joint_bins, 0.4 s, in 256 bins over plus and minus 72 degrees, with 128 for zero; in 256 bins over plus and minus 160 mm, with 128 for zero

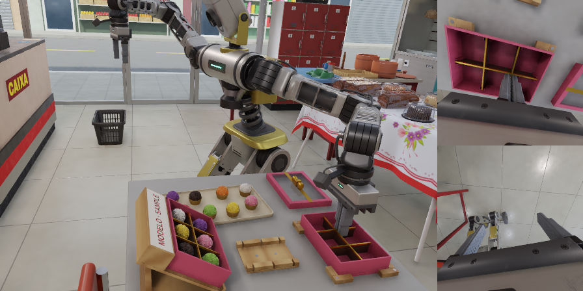R joints -8 121 25 107 -56 94 -152, 352 -354 241, 0 0 -100, 0 -100 0, 110. L joints 114 114 -105 79 -101 95 -51, 188 679 28, 0 0 -100, -30 -95 0, 2. Torso joints 325. Camera 748 1056 455, -49 -78 -38, -86 51 6

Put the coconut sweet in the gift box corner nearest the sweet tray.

128 128 128 128 128 128 128 255 128 128 129 128 128 129 128 46 128
